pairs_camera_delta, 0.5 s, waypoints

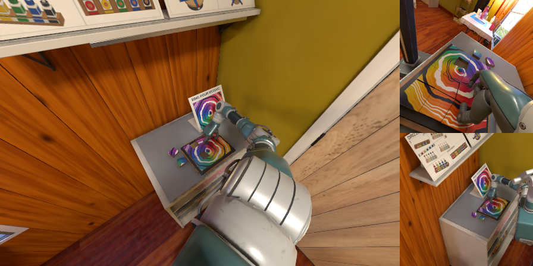R 74 55 838, 9 73 68, -81 44 -38, 26, tips 17 19 107, 17 75 108, 6 45 63, -10 43 55, -22 42 51. Base. Head -53 49. Camera 1557, 0 -65 -76

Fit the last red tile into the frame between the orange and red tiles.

position x=+0 y=+0 z=+0 grip=+3 thumb thumb_x=+0 thumb_y=-3 thumb_z=+0 index index_x=+0 index_y=+3 index_z=+0 middle middle_x=+0 middle_y=+0 middle_z=+0 ring ring_x=+0 ring_y=+0 ring_z=+0 little little_x=+0 little_y=+0 little_z=+0 | base forward=+0 left=+0 turn_left=+0.0 | head pan=+0.1 tilt=-0.1
